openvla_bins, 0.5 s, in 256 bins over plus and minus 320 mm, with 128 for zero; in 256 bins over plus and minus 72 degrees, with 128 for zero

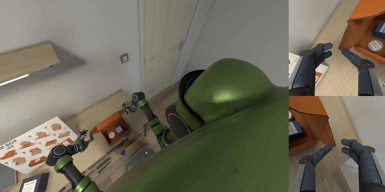R -179 111 872, -67 16 72, -21 -98 2, 21, tips 0 -19 145, 12 19 146, -12 18 146. L -437 293 748, -11 -27 95, 83 50 24, 22, tips 0 20 145, 12 -19 147, -12 -19 147. Base. Camera 1778, 0 -57 -82

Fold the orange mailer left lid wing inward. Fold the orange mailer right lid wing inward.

122 137 134 116 123 119 43 128 128 128 128 128 128 128 128 128 133 128 141 120 140 134 44 128 128 128 128 128 128 128 128 128 128 128 128
